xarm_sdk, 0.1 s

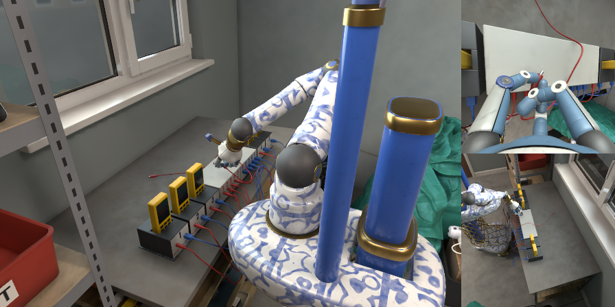R 412 -233 891, 50 -34 -79, -44 -89 11, 11, tips 0 -7 143, -18 -10 95, -5 12 146. Base. Camera -123 696 1501, 42 -78 -47, -89 -46 -4
arm.set_servo_cartesian([411.5, -232.7, 891.1, 172.4, -36.8, -21.6])
arm.set_gripper_position(66)
arm.move_thumb(0.0, -6.8, 142.6)
arm.move_index(-18.0, -10.2, 95.2)
arm.move_middle(-4.5, 12.3, 146.3)
base.move(0.0, 0.0, 0.0)

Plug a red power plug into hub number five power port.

arm.set_servo_cartesian([411.5, -233.0, 897.4, 172.4, -36.8, -21.6])
arm.set_gripper_position(0)
arm.move_thumb(0.0, 3.9, 135.8)
arm.move_index(-17.9, -9.9, 95.6)
arm.move_middle(1.6, -6.3, 138.8)
base.move(0.0, -0.2, 0.0)
